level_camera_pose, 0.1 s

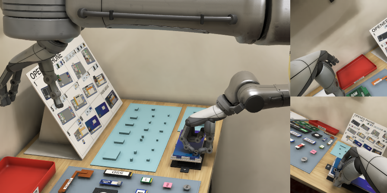R 131 692 1201, -13 97 -19, -96 -7 27, 1, tips 18 38 122, 19 64 124, 7 47 76, -11 44 67. L -257 426 988, 0 100 0, 97 0 -23, 104, tips 9 10 133, 25 -112 135, 6 -113 135, -11 -113 131. Base. Camera 736, -1 39 92, 100 2 0
R533673550487597481404493527001t500500500i500500500m500500500r500500500 L436606497500600500597500477104t500500500i500500500m500500500r500500500 B500500500

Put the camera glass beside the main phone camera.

R533673550487597481404493527000m500500499
